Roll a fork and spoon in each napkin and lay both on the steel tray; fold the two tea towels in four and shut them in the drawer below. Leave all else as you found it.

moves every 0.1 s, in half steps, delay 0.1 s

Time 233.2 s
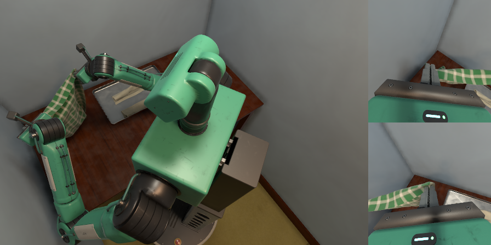C560 R398697421428560533542500591002e494730435 L366697352428560533542500591002e421731272

R510430507508500518500 L504432494507500516500
R512430508508500518500 L506430493507500516500
R511434506507500516500 L506432493507500516500
R509448505506500513500 L505448496506500513500
R505462502504500509500 L503462497504500509500
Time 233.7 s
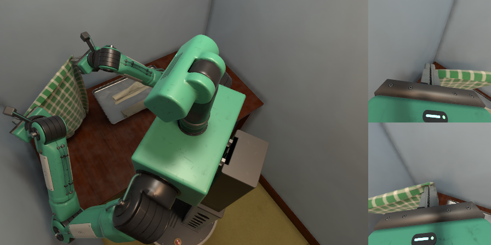C560 R400678423419545537542500591002e490725439 L367678351419545537542500591002e416726274

R504480500502500505500 L503480497502500505500
hold
hold
R503498501
hold
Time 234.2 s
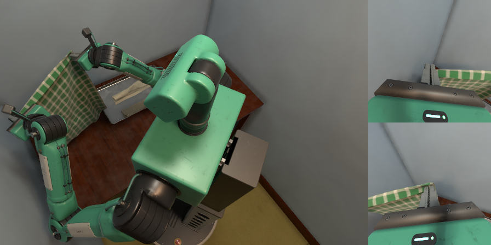C560 R400674423417542538541500591002e490724439 L367674351418542538542500591002e415726274

hold
hold
hold
hold
hold
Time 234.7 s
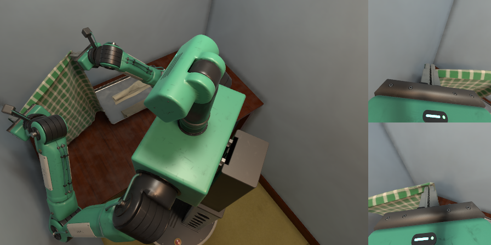C560 R400674423417542538541500591002e490724439 L367675351418542538542500591002e415726274

hold
hold
hold
hold
hold
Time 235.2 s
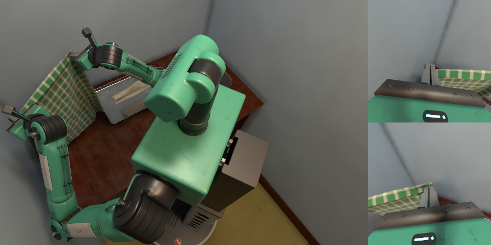C560 R400674423417542538541500591002e490724439 L367675351418542538542500591002e415726274

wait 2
E509497
E529490
E559479
E592468
E621458
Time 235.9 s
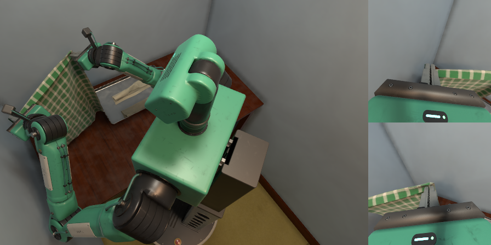C560 R400674423417542538541500591002e490724439 L367675351418542538542500591002e415726274

E643450
E658445
E664443
E660444
E646449
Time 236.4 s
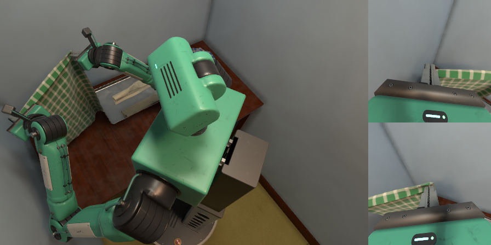C560 R400674423417542538541500591002e490724439 L367675351418542538542500591002e415726274

E625456
E596467
E561479
hold
hold
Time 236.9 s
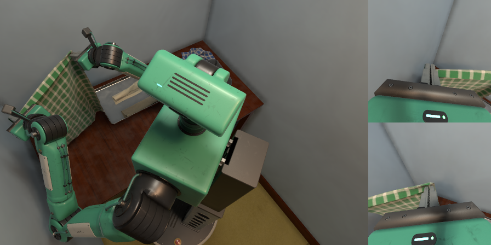C560 R400674423417542538541500591002e490724439 L367675351418542538542500591002e415726274

hold
hold
hold
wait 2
E491503
E471510
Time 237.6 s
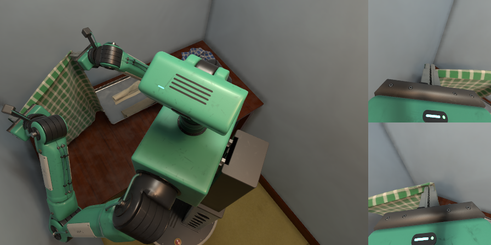C560 R400674423417542538541500591002e490724439 L367675351418542538542500591002e415726274

E441520
E408532
E379542
E356550
E342555
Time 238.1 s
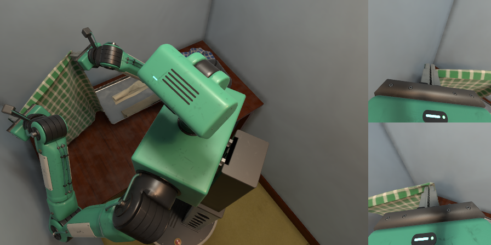C560 R400674423417542538541500591002e490724439 L367675351418542538542500591002e415726274

E336558
E340556
E353551
E375544
E404534
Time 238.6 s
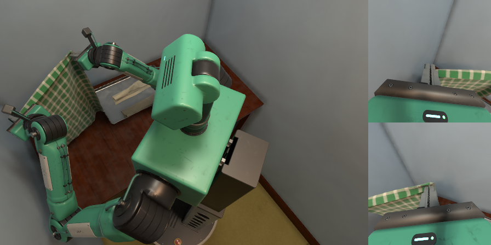C560 R400674423417542538541500591002e490724439 L367675351418542538542500591002e415726274

E439522
hold
hold
hold
hold
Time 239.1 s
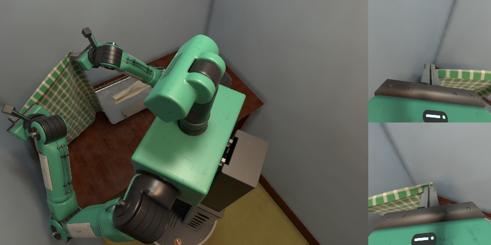C560 R400674423417542538541500591002e490724439 L367675351418542538542500591002e415726274

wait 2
R504486498501502502500e494492507 L504486498501498502500
R504474498502502505500 L504474498502498505500
R505458498503500507500 L504458498503500507500e481480507
R505448496504500509500 L505448498504500509500e476476509
R505442496505500511500 L505442496505500511500
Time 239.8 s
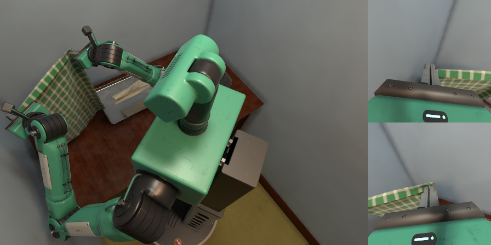C560 R401670423417539538542500591002e488722440 L367670351416539538542500591002e413724276

R505442496507500510500 L505444498505500511500
R505454498504500509500 L504454498503500507500
R504468498502500505500 L504468498502498505500
R504482498 L504482498
R504492498501502502500 L504492498501500502500
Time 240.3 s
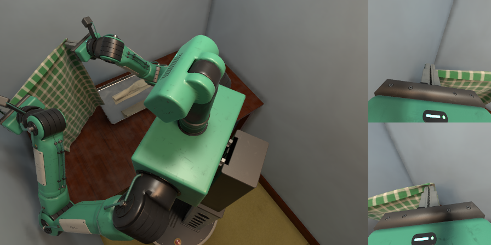C560 R401658423414532540542500591002e482717441 L368658350414532539541500591002e408718279

hold
hold
hold
hold
B499501499
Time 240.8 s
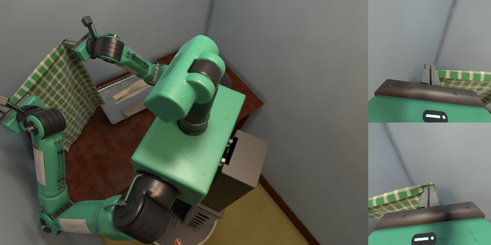C560 R401657422414531540542500591002e481717441 L368657350413531539541500591002e408718279

B493503494
B484507485
B473512476
B464517468
B456521461
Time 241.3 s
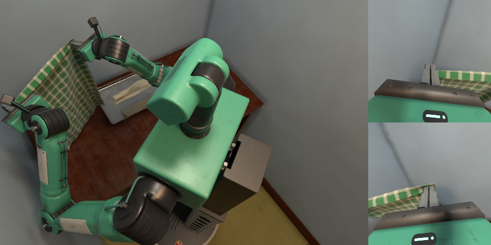C560 R412658423416531545547500588002e496717435 L375658352416531544546500589002e413718278

B449524454
B444527448
B440530444
B438531443
B437531442
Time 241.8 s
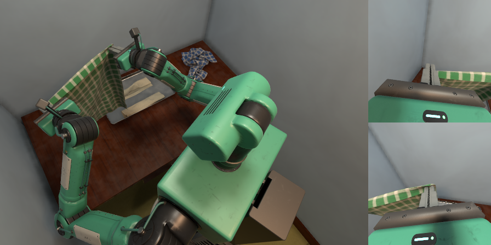C560 R446657417424531557560500580002e528717419 L399657354423531556559500580002e423718276

B438530443
B440530445
B443528448
B449525453
B456521460
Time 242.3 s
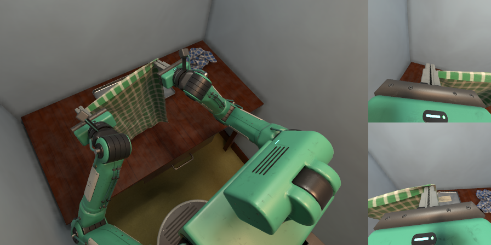C560 R488657403437531571575500566002e569717388 L429657350436531571574500567002e437718269

B464517467
B473513475
B482508483
R500500503 B491504492
hold
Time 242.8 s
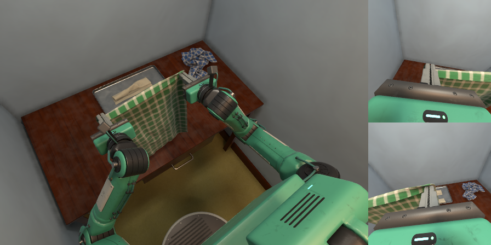C560 R509657391445531578582500557002e588717368 L444657345445531577581500558002e444718264

hold
hold
hold
hold
hold
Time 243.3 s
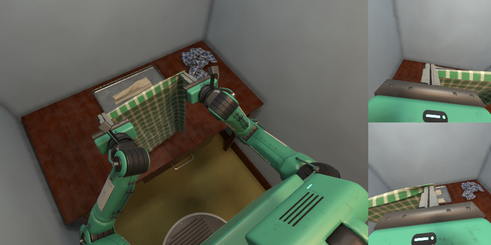C560 R510657391446531578582500557002e589717367 L445657346445531578581500558002e444718264

hold
R500500500 L500500500
hold
hold
hold
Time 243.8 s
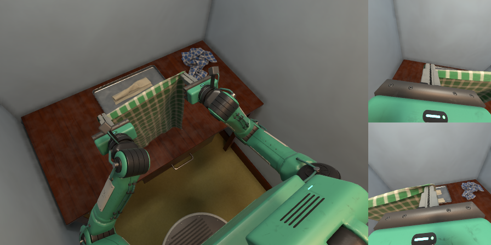C560 R510657391446531578582500557002e589717367 L445657346445531578582500558002e444718264

hold
hold
hold
hold
hold
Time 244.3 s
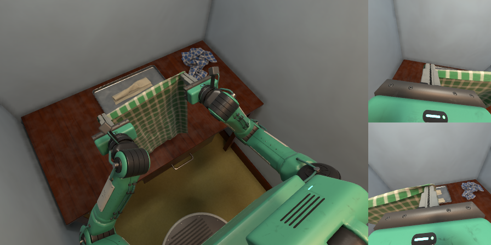C560 R510657391446531578582500557002e589717367 L445657346445531578582500558002e444718264

hold
hold
hold
hold
hold
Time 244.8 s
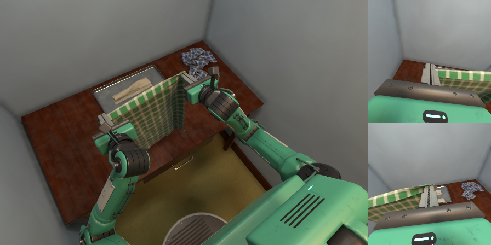C560 R510657391446531578582500557002e589717367 L445657346445531578582500558002e444718264

hold
hold
hold
hold
hold
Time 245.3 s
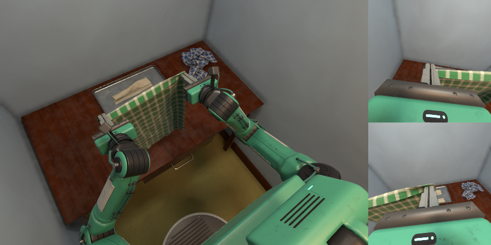C560 R510657391446531578582500557002e589717367 L445657346445531578582500558002e444718264

hold
hold
hold
hold
hold
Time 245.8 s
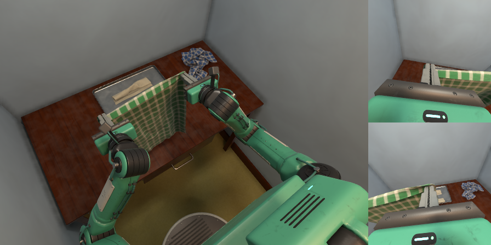C560 R510657391446531578582500557002e589717367 L445657346445531578582500558002e444718264

hold
hold
hold
hold
hold
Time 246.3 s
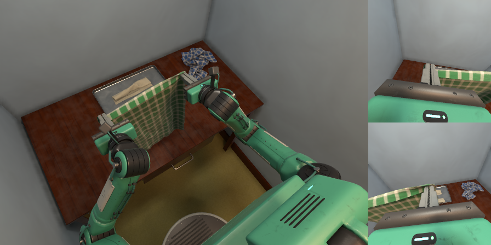C560 R510657391446531578582500557002e589717367 L445657346445531578582500558002e444718264

hold
hold
hold
hold
hold
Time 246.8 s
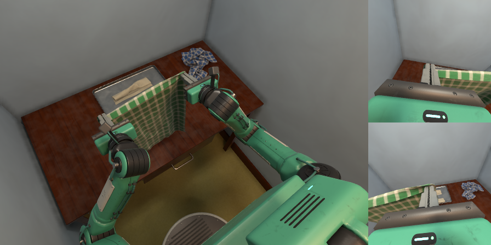C560 R510657391446531578582500557002e589717367 L445657346445531578582500558002e444718264

hold
R503500495 L503500495
R506504492 L506502492
R508510489 L508504489
R509512487 L509504487
R510514485498500499500 L509506487498500499500
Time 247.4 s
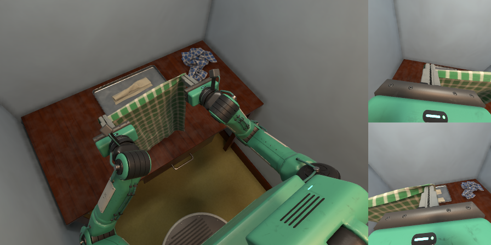C560 R511659390446531578582500557002e589718366 L446658344445531578581500558002e444719263

R510514485 L509506487
R508514486 L509506487
R508514486 L509506487
R509514484 L509506487498502499500
R510514485498500499500 L510506485
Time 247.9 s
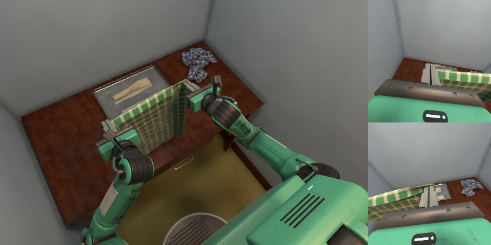C560 R513663387446532578582500557002e592721364 L448660341445532577582500558002e445720262

R510514485 L510506485
R510514485 L509508487
R510516485 L509508487
R509514487 L509506487
R508514486498500499500 L510506485498500499500
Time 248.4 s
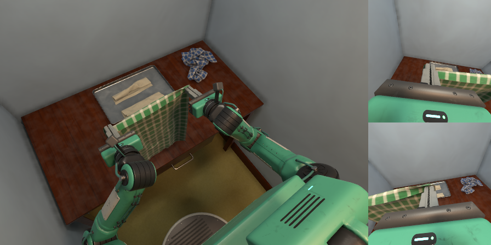C560 R515668384446533578582500557002e595724362 L450662338446533578582500557002e446722260

R509514484 L510506485
R510514485 L509506487
R509514487 L509506487
R509514487 L509506487
R509514487 L508506486498502499500
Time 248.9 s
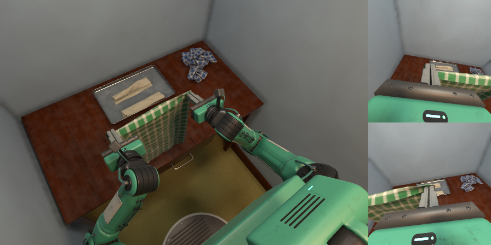C560 R517672380446534577582500557002e598728359 L452665335446534577582500557002e447724258

R508510489498502499500 L506504487
R504508491 L506502492
R502504494 L503502495
R502500497 L502500497
hold
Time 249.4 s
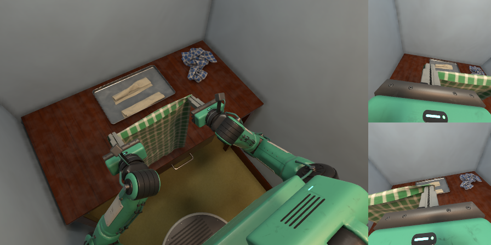C560 R518674379447535577582500557002e599729357 L453666334447535577582500557002e447725257

hold
hold
hold
hold
hold
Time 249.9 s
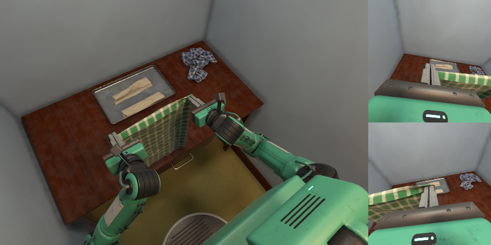C560 R518674379447535577582500557002e599729357 L453666334447535577582500557002e447725257

hold
hold
hold
hold
hold
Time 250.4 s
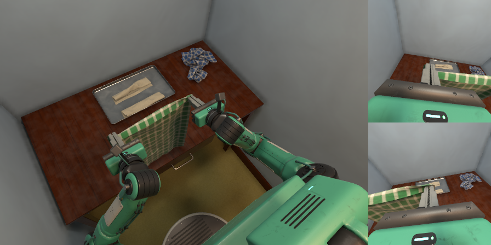C560 R518674379447535577582500557002e599729357 L453666334447535577582500557002e447725257

hold
hold
hold
hold
hold
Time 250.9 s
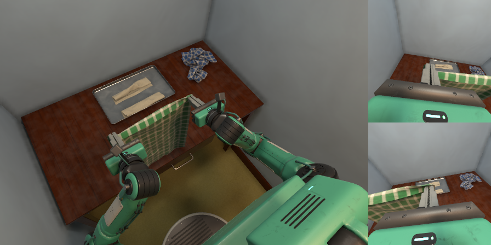C560 R518674379447535577582500557002e599729357 L453666334447535577582500557002e447725257

hold
hold
hold
hold
hold
hold
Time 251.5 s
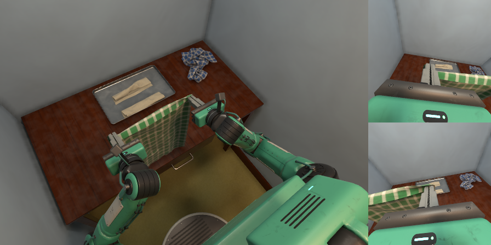C560 R518674379447535577582500557002e599729357 L453666334447535577582500557002e447725257

hold
R501500498 L501500498
R501508498 L500508500
R499518502 L499516502
R497526505498498499500e526508494 L497526505
R493530510 L495530511498498499500
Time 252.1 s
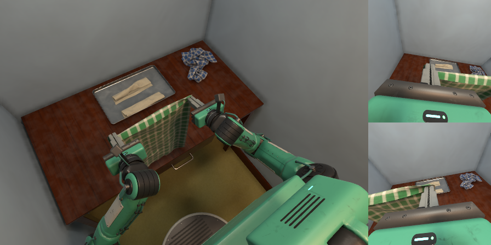C560 R518676379447535577582500557002e601730356 L453668334447535577582500557002e447726255

R490530515498500499500 L491530516497498498500
R486526520497500498500 L488524521497500498500
R483522524497500498500 L483522524497502498500
R480518528497500498500 L480518528497500498500
R478516531497500498500 L479516529497500498500e493494500
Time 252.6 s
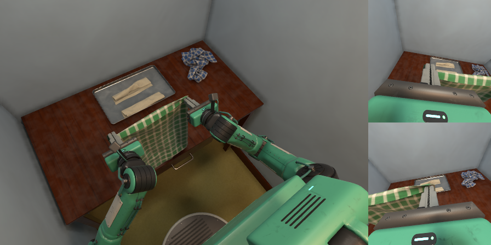C560 R514684384447538576582500557002e605731355 L449676340447538576582500557002e449729251

R478514531497500498500 L478514531497500498500
R479516529497500498500 L479516529496500499500
R480518528497500498500 L480520528496500499500
R483520527497500498500 L483520527497500498500
R483520527497500498500 L483520527495500497500
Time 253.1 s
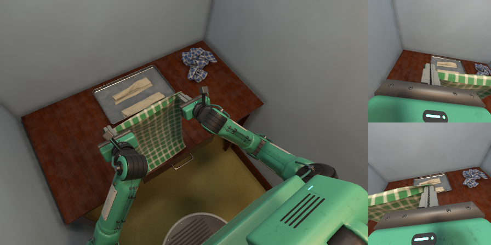C560 R508689392448541575582500557002e603731355 L444680347448541575582501557002e448728251

R482520526495500497500 L483520527
R482520526495500497500 L482522526497500498500
R482522526497500498500 L482522526495500497500
R483522524497500498500e495494507 L483522524
R483522524497500498500 L484522526497502498500
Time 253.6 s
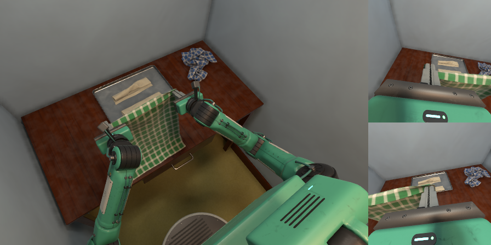C560 R503695400449545573582500557002e602730356 L438686355449546573582500557002e448728253

R484522526495500497500 L483522524497502498500
R483524524 L483522524495500497500
R483522524497500498500 L483524524
R484522523497500498500 L484522526497500498500
R483522524497500498500 L483522524497500498500
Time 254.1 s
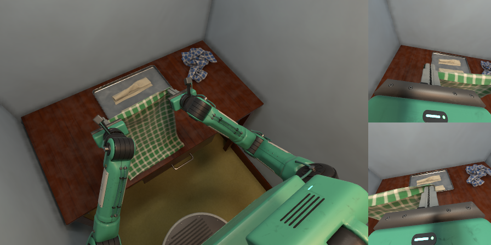C560 R498701407450549571582500557002e600729357 L433693362450549571582500557002e449728255

R484524526495500497500 L484524523497500498500
R483524524 L484526523497500498500
R484524523497500498500 L485524524495500497500
R484526523497500498500 L485524524
R484526523496500499500 L485526524497500498500
